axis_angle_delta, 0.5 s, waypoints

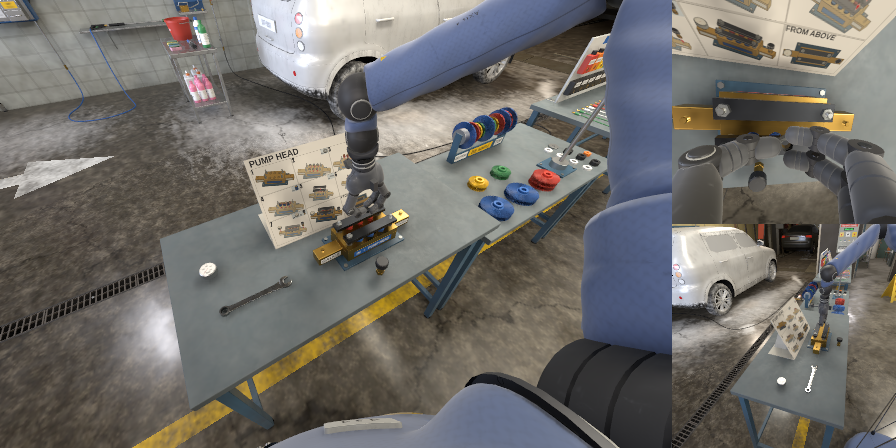R 675 -269 142, 5 -15 -99, 29 -94 16, 3, tips 0 -15 158, 15 11 160, -15 10 160. Base. Head -15 46. Camera 134 -27 697, 67 -18 -72, -26 -97 0

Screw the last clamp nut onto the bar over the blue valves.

position: -0.9 -8.0 -1.5; rotation: -0.15 -0.01 0.99 4.0; gripper: 0.0; thumb: 0.0 0.4 -0.2; index: 0.0 -0.5 -0.3; middle: 0.0 -0.3 -0.2
base: 0.0 0.0 0.0
